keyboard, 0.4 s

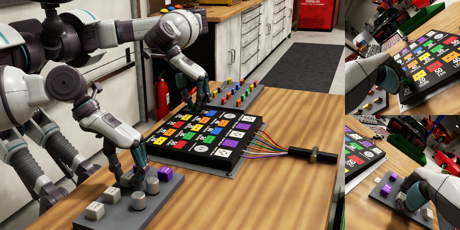R -128 478 769, 3 100 -2, 89 -3 -45, 23, tips 21 38 153, 34 81 154, 9 81 154. L 52 465 1181, 5 100 -2, -89 5 45, 3, tips 22 -48 153, 34 -71 155, 12 -71 154. Base. Camera 525, -2 39 92, 100 4 0

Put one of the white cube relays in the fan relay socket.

R> d34 r46 w31 x15 thumb 1 0 1 L> d2 r10 w3 z3 thumb -2 22 7 index 2 -12 3 middle 3 -11 4
